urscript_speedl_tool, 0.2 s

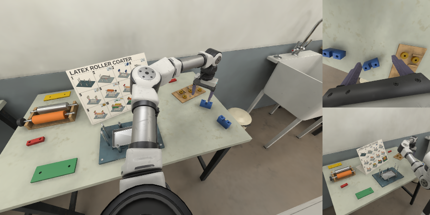R 229 475 567, 0 100 0, -83 0 56, 86. Base. Head -15 45. Camera 579, 0 71 71, 100 0 0

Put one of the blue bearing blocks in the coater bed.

speedl(in_tool([-0.124, -0.096, 0.063, -0.01, 0.00, -0.45]), a=5)
rq_move(57)
set_base([0.000, 0.000, 0.00])
set_head([0.00, 0.00])
